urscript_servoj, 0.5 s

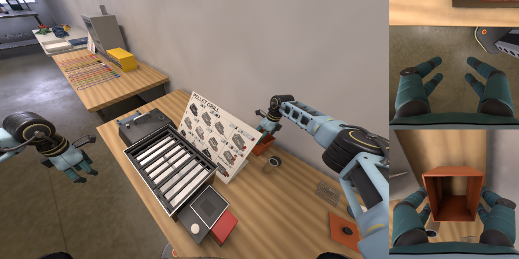R joints 77 36 -90 43 -92 77 -115, 600 -367 104, 0 0 -100, 53 -85 0, 84, tips 19 -51 131, 19 49 131, -19 49 131, -19 -51 131. L joints 101 96 -104 125 -93 88 -107, 352 391 210, 0 0 -100, -72 -70 0, 44, tips 19 30 131, 19 -30 131, -19 -30 131, -19 30 131. Torso joints 721. Base. Head 0 47. Camera 134 0 661, 68 0 -73, 0 -100 0
servoj([1.3394, 0.6337, -1.5664, 0.7506, -1.5981, 1.3443, -2.0080]) # right
rq_move(63) # right
set_thumb([0.019, -0.051, 0.131]) # right
set_index([0.019, 0.049, 0.131]) # right
set_middle([-0.019, 0.049, 0.131]) # right
set_ring([-0.019, -0.051, 0.131]) # right
servoj([1.7582, 1.6821, -1.8108, 2.1770, -1.6174, 1.5341, -1.8736]) # left
rq_move(154) # left
set_thumb([0.019, 0.030, 0.131]) # left
set_index([0.019, -0.030, 0.131]) # left
set_middle([-0.019, -0.030, 0.131]) # left
set_ring([-0.019, 0.030, 0.131]) # left
set_torso([0.721])
set_base([0.000, 0.000, 0.0000])
set_head([0.0009, 0.8198])

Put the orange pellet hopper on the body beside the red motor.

servoj([1.5169, 0.7243, -1.5393, 0.9093, -1.5951, 1.5417, -1.9421]) # right
rq_move(97) # right
set_thumb([0.019, -0.034, 0.131]) # right
set_index([0.019, 0.022, 0.130]) # right
set_middle([-0.019, 0.022, 0.129]) # right
set_ring([-0.019, -0.023, 0.130]) # right
servoj([1.7582, 1.6851, -1.8107, 2.1788, -1.6180, 1.5338, -1.8747]) # left
rq_move(153) # left
